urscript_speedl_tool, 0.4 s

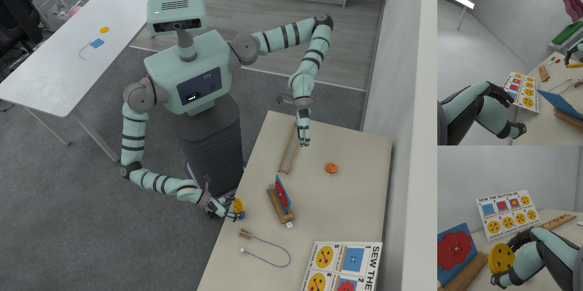R -48 1007 361, 79 55 26, 34 -4 -94, 51, tips 13 4 104, 18 69 105, 4 67 105. L 203 855 550, 1 91 -42, -3 42 91, 42, tips 12 -12 104, 18 -67 105, 3 -66 105. Base. Camera 1149, -10 84 54, 99 12 0

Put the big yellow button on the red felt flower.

speedl(in_tool([0.045, 0.008, 0.103, 0.10, 0.50, 0.46]), a=5) # right
rq_move(140) # right
set_thumb([0.000, 0.000, 0.000]) # right
set_index([0.000, 0.000, 0.000]) # right
set_middle([0.000, 0.000, 0.000]) # right
speedl(in_tool([-0.001, 0.000, 0.000, 0.00, 0.00, 0.00]), a=5) # left
rq_move(122) # left
set_thumb([0.000, 0.000, 0.000]) # left
set_index([0.000, 0.000, 0.000]) # left
set_middle([0.000, 0.000, 0.000]) # left
set_base([0.000, 0.000, 0.000])
